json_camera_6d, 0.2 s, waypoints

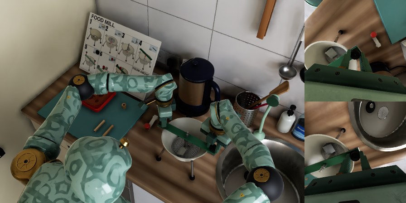R 229 170 1213, 1 65 76, 74 51 -44, 27. L 43 78 1295, 0 65 76, -14 -75 64, 27. Base. Camera 1186, -1 -65 -76
{"right": {"position": [0.229, 0.170, 1.213], "rotation": [0.671, -0.568, 0.477, 0.742, 0.508, -0.438], "gripper": 0.027}, "left": {"position": [0.043, 0.078, 1.295], "rotation": [-0.990, 0.111, -0.089, -0.142, -0.751, 0.645], "gripper": 0.027}, "base": [0.000, 0.000, 0.000]}

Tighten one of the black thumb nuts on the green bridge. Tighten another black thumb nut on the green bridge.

{"right": {"position": [0.230, 0.171, 1.213], "rotation": [0.914, -0.314, 0.255, 0.405, 0.696, -0.593], "gripper": 0.000}, "left": {"position": [0.042, 0.078, 1.296], "rotation": [-0.962, -0.204, 0.181, 0.273, -0.733, 0.623], "gripper": 0.000}, "base": [0.000, 0.000, 0.000]}
